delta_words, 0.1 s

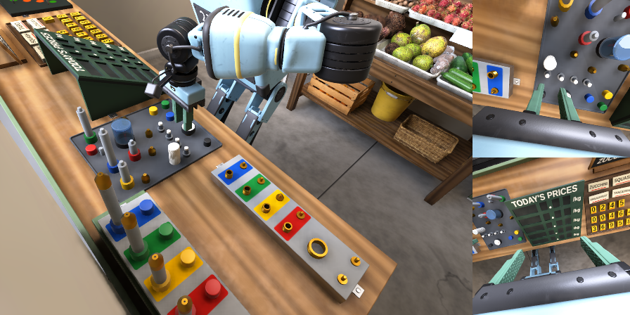R -381 201 837, 0 100 0, -69 0 72, 110. L -80 456 526, 0 100 0, -69 0 73, 29. Base. Camera 575, 9 73 67, 99 -12 0

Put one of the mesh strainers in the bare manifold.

R right 0 L right 6 down 43 near 6 tipaway 0 B500500500
